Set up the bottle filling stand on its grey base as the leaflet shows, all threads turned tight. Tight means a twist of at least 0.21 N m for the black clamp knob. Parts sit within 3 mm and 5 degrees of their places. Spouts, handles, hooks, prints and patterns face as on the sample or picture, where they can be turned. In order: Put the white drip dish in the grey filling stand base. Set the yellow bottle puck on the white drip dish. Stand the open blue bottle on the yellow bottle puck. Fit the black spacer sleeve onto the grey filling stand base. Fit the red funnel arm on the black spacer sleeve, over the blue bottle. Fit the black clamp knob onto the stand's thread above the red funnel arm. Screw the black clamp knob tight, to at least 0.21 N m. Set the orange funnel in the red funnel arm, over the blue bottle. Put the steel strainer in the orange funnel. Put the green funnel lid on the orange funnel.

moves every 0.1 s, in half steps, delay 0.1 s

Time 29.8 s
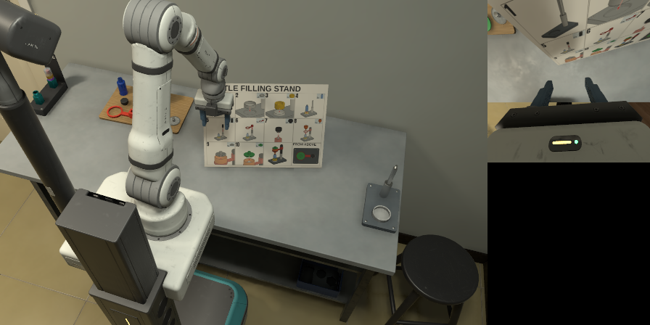C551 R477757493500600500598500479063e456626439

R395508549501502502500
R401510554501504502500
R406514561
R409516569501502502500
R415518574501502502500
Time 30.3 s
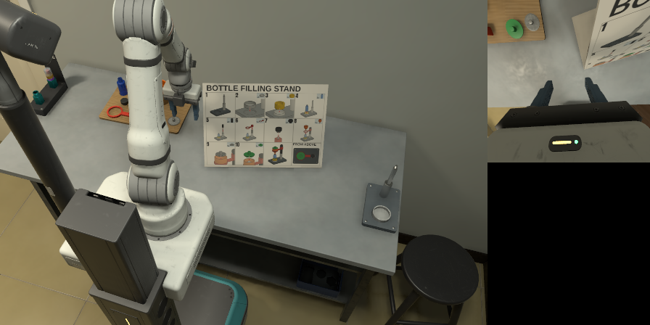C551 R452760506501600500597499478063e448628447

R420520578
R425524582501504502500
R427526585
R431526587
R431526587500502500500
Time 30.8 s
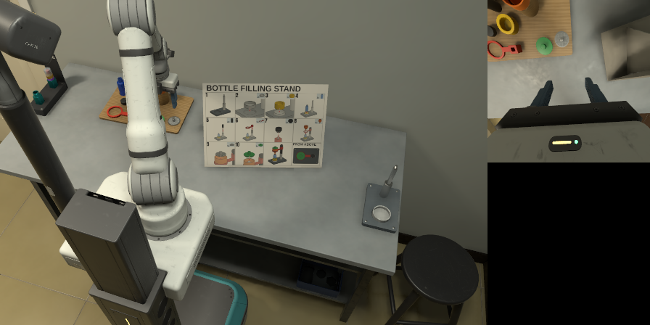C551 R433765527500600500597500475063e440636464

R433526586
R433526586501504502500
R434526588
R433526586501502502500
R433526586500502500500
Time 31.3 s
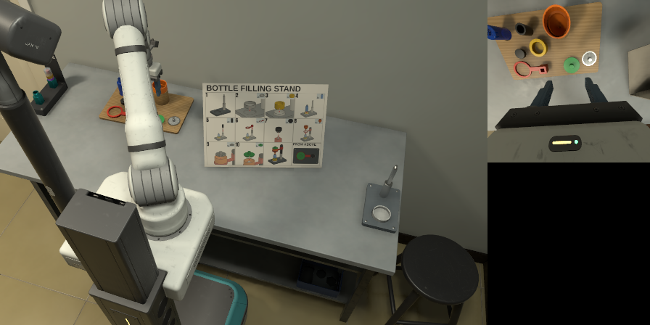C551 R416772549500600500596500473063e431649480

R435526582
R445528573501502502500
R456530556501502502500
R475530534
R488526515
